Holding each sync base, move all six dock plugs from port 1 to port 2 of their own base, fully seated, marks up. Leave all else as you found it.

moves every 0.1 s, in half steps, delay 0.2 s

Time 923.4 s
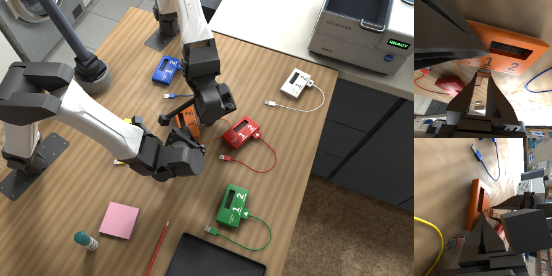C561 R491693367544552573537415538000 L505696374532594511477497597025

R509474496494502496500 L495486513497504493500
R502468510495502493500 L491486525496504491500
R492472523498504494500 L488480533494504490500
R485480532 L487478531
R477498540500504500500 L489482526492502490500
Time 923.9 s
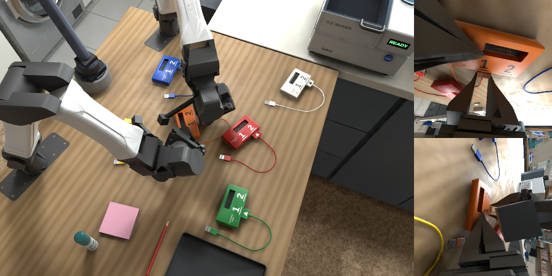C561 R491693367543552574536415538000 L504697375532594512477496597025

R479526528500504506500 L495486513
R488544513499506509500
R497544499497506508500 L501488497
R500544494494506507500
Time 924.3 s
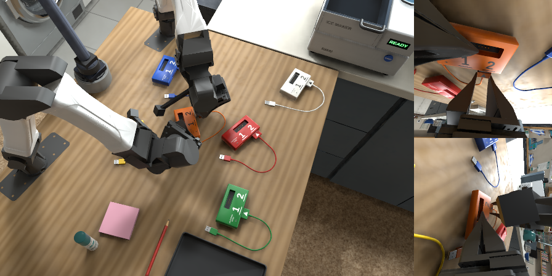C561 R487692372542552574537415538000 L502696381533594511478496598025

R495546489490508508500
R494548485487508510500
R492548486485508511500
hold
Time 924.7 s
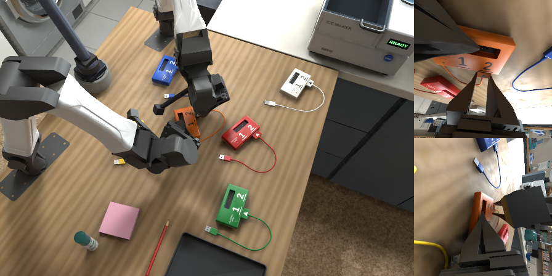C561 R487694372543552574538415538000 L502697382534594511478497598025

hold
R490556480482508514500 L492482497494500500500
R488564475478510515500 L484478498492500507500
R486566476 L482478499493500509500
R486566476 L481478497
L475480497494500511500
R486564477 L471482497495502513500
R490554480481508512500 L471482497493502514500
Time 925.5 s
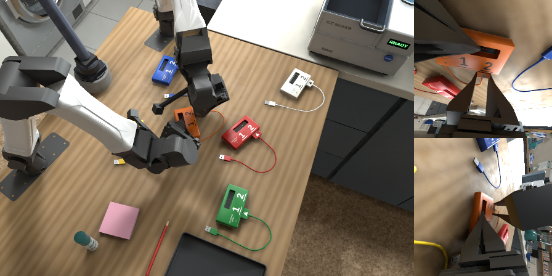C561 R487694372543552573538416538000 L501696381532594510478497598025

R493544483485508511500
R496542484
R496542484484506509500
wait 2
R485574474475510519500 L463488520501504517500
R474602463466514527500 L452494537506508521500
R464624454457516533500 L445504540515508522500
R456644446449518538500 L439510531520506522500
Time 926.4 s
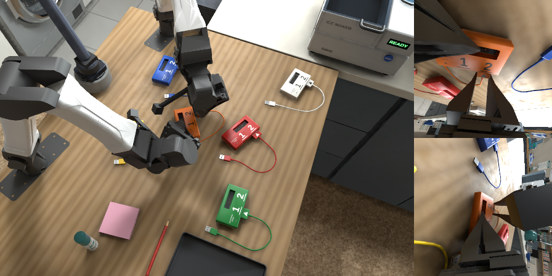C561 R487694372543552573538416538000 L500696381531595510478497598025

R451658438443520541500 L433500510506508526500
R450672430436524544500 L417492493493510535500
R465678419429528538500 L384492470487510548500
R484678409422532532500 L346492451485512563500
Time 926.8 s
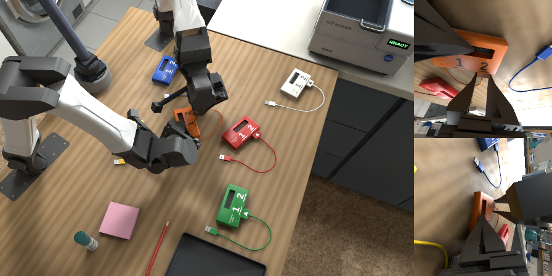C561 R487695371543553573539416538000 L499696383530595512479495598025

R503674402419536524500 L316484446479516576500
R518670397419538518500 L293474444475520586500
R520668397418538516500 L293476444475518586500
R516664401421538519500 L308482449479516580500
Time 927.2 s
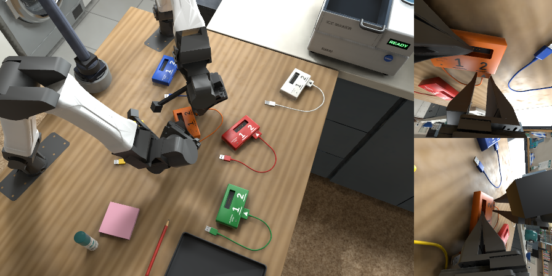C561 R487695371544554572539416539000 L498696383529595511480495598025

R494650422436530524500 L375490458483510553500
R474626448452520530500 L446496468488504524500
R478586468469514525500 L486494477492500506500
R485550485483508518500 L513492484493498494500
R488542486487506516500 L515492485495498493500
L514492486
R489544485
hold
L508492484494498496500
R492542486486508514500 L508494482493496492500
R495538487487508512500 L511496480493492488500
L513498479493488488500
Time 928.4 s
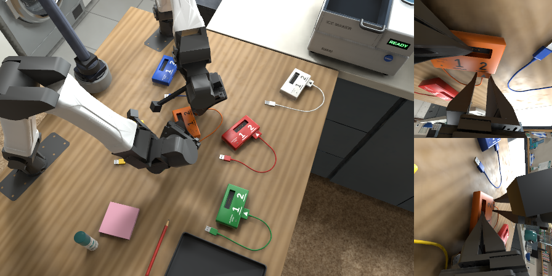C561 R487694372543553573538416539000 L499696383530595511479495598025

L514502477494486485500
hold
hold
hold
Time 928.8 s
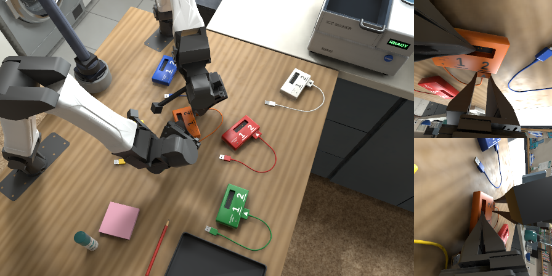C561 R487694372543553573538416538000 L500696383532594511476496597025

hold
hold
hold
hold
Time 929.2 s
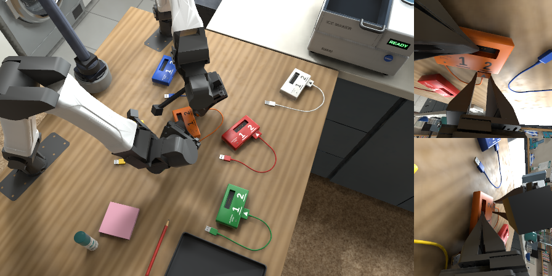C561 R487694372543553573538416538000 L500696382534593512473498596025

R493548483482508514500 L498500484494500502500
R490558480481510516500 L491498484492500507500
R489560479479510517500 L489496485
L488496486
L482496483491502510500
R490558480 L475498480490502513500
R493548483484508513500 L473498481
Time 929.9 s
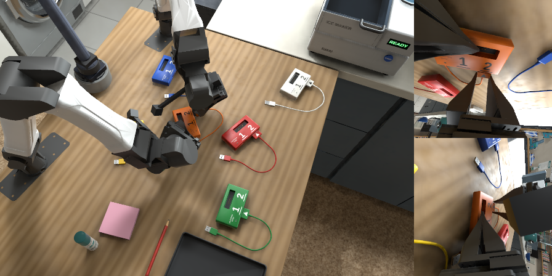C561 R487694372543553573538416539000 L500696382532594511473498596025

R497540486485508511500
R498538486487508510500
hold
R498538486
hold
R496542484485508511500 L475498482492502512500
R486568476477512518500 L468502485496502517500
R473596466468514526500 L461504488498504522500
R463618457459516532500 L456498483493504520500
R455638449451518538500 L450492479486504519500
R448654441444520542500 L436496476489504526500
R448670431438524543500 L418502473491508541500
R461676421432528539500 L383492462484510552500
R478678410425532533500 L346482451475514564500
R496674406422536526500 L317478443474518578500
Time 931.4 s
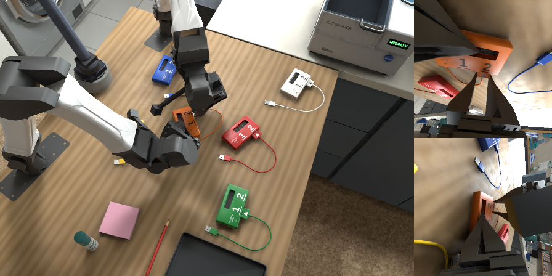C561 R487695371543554573538416539000 L499696382531595511473498596025

R512668402421538519500 L296476441474520589500
R514666401 L301472441
R511664405424536520500 L314472442474518578500
R491648426437528526500 L377482458480512551500
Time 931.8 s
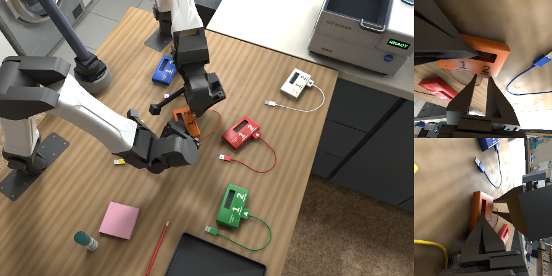C561 R487695371543554572538416539000 L496696381527596510473497596025

R474626448454520530500 L445492477490506523500
R474586468471512525500 L485494489496502506500
R481550484483508518500 L510494498500500496500
R481542486487506516500 L513494499500500496500
R482542488 L511494500500500496500
L510494498
hold
R481548486 L507494497
R474556485485508521500 L519492503501500493500
R467566483482508525500 L527492508504498488500
R465568484483508527500 L530492509503498486500
R468564485484508524500 L527492508
R480542489490506517500 L513494501501500493500
R493520494495504509500 L500494496499500498500
R496514495496502506500 L498496494498500501500
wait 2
R505488496496502502500 L500496496498500501517
R511462495498500496500 L500490496
R508444488501498493500 L500466494496500500500
R498432479 L498442490495502498500
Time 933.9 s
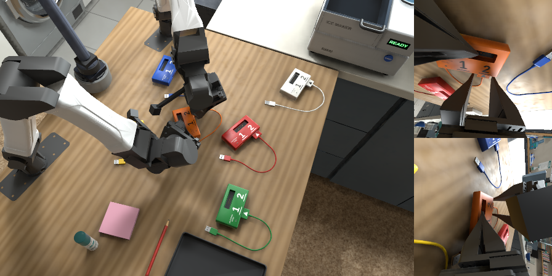C561 R487694372543552574537415538000 L498696382529595511472498596042

R470430463503500492500 L479436480497506497500
R436438449503504497500 L459438467501514497500
R405454442504508500500 L432450454503524497500
R373474442506512504500 L412466448507532495500
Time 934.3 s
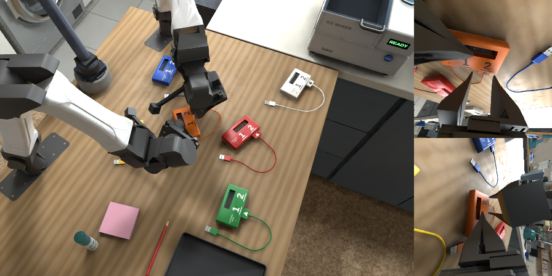C561 R487688369545552573537415538000 L498693381529595511473498596042

R358488448507516508500 L404488446509536496500
R357492452507518506500 L402508450513538495500
R362492459507520501500 L404516451513538495500
R368496468504522498500 L406516450511538495500
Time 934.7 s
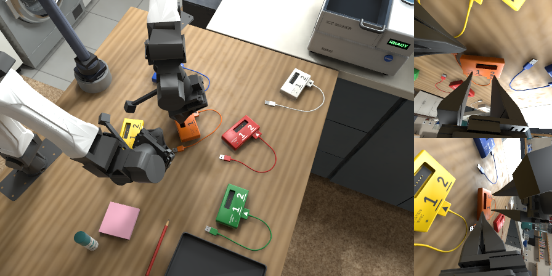C561 R472684359551552569541415533000 L485686371531595503489500599042

R384510480501528497500 L412516449508536494500
R403522496497528499500 L422518452508532494500
R438524517498520501500 L442522459505526496500
R468520528 L464524465502520495500
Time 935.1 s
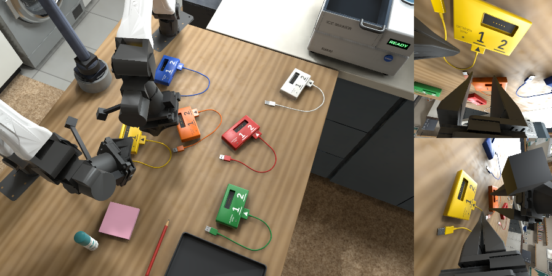C561 R454684352562551560544414527000 L469688362532595499506499600042

R493514520 L485522478
L496516484
hold
hold
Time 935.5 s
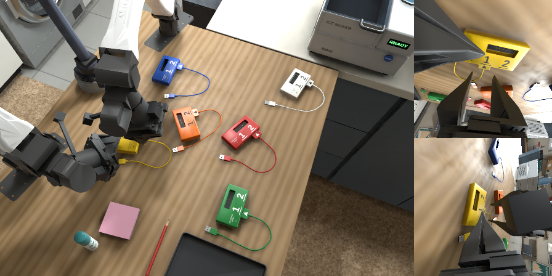C561 R447687357564551558546415525000 L463690358532595497515498599042

hold
hold
hold
hold
R518514501495502493500 L491518489497500503500
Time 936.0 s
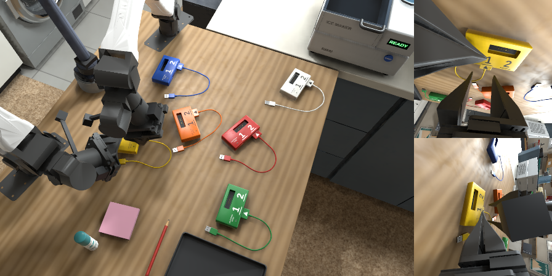C561 R449687356565551557546415524000 L463690358532595496515499599042

R530524505495502489500 L486526486493496509500
R525538509498502494500 L484536493494494511500
R515550509502504504500 L486546503497494510500
R507540506502506506500 L489538511501496508500
R503530501500506504500 L492524506500496506460
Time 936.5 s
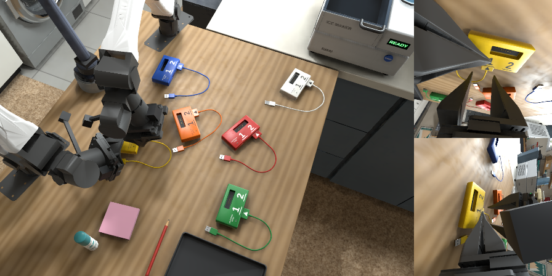C561 R450689358565550558544414525000 L462691357531595495514501599042

R499524498496506506500 L494512500498498505460
R495522493494506507500 L495506498498498505463
R492526490491506510500 L494506502
R489530489487506512500
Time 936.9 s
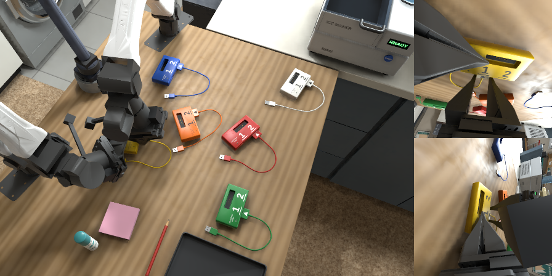C561 R450693359564551558547415523000 L462696359530595497514499599025

R489532489
hold
R489530489
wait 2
R443578489479510539500 L546496496498494484500
R398622488471512566500 L599488494496490465500
R359642493470510586500 L647480496496484448500
R335652498470508595500 L672476499497482439500
R371636492472510579500 L605484498499490466500
R421608482473512554500 L498494501502502510500
R459568484481510532500 L418500501503514533500
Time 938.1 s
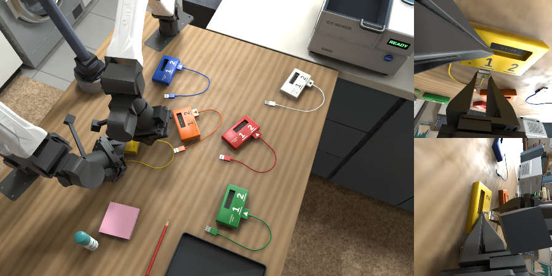C561 R449695358563553557549416523000 L472695358541591497510499600025

R485534491488506513500 L400502500
R487530495490506513500
R485532495491506515500
R482536494492506516500
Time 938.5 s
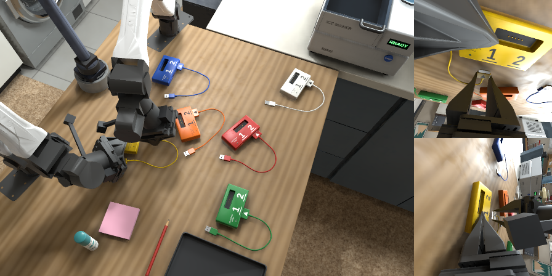C561 R450694358564552557548415524000 L469695358535594498511498599025

L488494496499504507500
hold
hold
R495510493492504507500 L497488503496502500500
R502488495494502500500 L503482512491502495500
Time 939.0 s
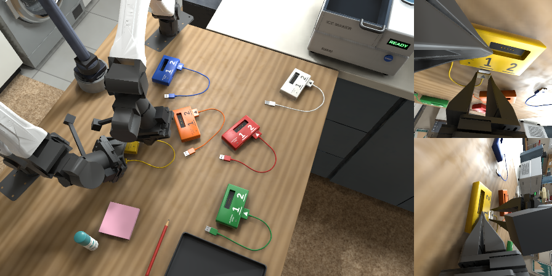C561 R450694358564551557547415524000 L466696358531595498512498599025

R499482507496502500500 L504482524491500493500
R493486520498502501500 L500480537
R489500531500500504500 L498474533
R481520534503502512500 L495474524487500495500
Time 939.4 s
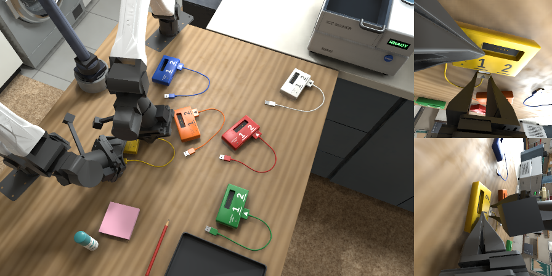C561 R450692358565551556546415525000 L467697362532595499512497599025

R482532525503504514500 L495478513487500495500
R490530513 L496482506
R502526499498508505500
R503524492493508505500
